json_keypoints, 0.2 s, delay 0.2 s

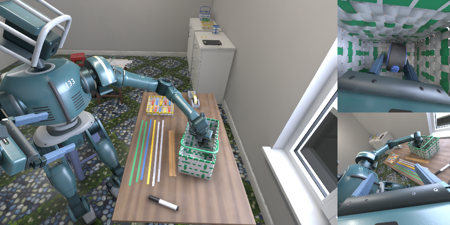R 383 -68 440, -27 89 -36, 92 13 -38, 110. L 463 532 33, -13 43 -89, 94 33 2, 50. Camera 821 -81 770, -56 54 -63, 69 72 1
{"right": {"points": [416.0, -174.9, 482.3, 323.8, -75.9, 464.3, 442.8, -59.4, 414.7]}, "left": {"points": [478.6, 480.8, 140.4, 495.6, 543.4, 33.5, 429.7, 520.5, 32.4]}}

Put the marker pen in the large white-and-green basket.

{"right": {"points": [416.0, -174.9, 482.4, 323.8, -75.9, 464.4, 442.8, -59.4, 414.8]}, "left": {"points": [479.5, 480.0, 222.8, 496.6, 542.9, 116.2, 430.7, 519.9, 115.0]}}
